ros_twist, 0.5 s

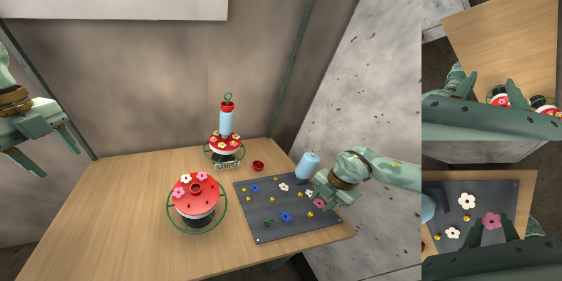R 423 -396 52, 0 1 -100, -91 -40 0, 37. L 378 339 317, 1 0 -100, 95 -32 1, 60. Base. Head 0 38. Camera 159 0 542, 79 0 -61, 0 -100 0

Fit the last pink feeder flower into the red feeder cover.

right_twist: {linear: {x: -0.023, y: 0.217, z: 0.090}, angular: {x: -0.01, y: 0.00, z: -0.35}}
right_gripper: {position: 0.027}
left_twist: {linear: {x: 0.000, y: 0.000, z: 0.000}, angular: {x: 0.00, y: 0.00, z: 0.00}}
left_gripper: {position: 0.060}
cmd_vel: {linear: {x: 0.000, y: 0.000}, angular: {z: 0.000}}
head: {pan: 0.00, tilt: 0.00}
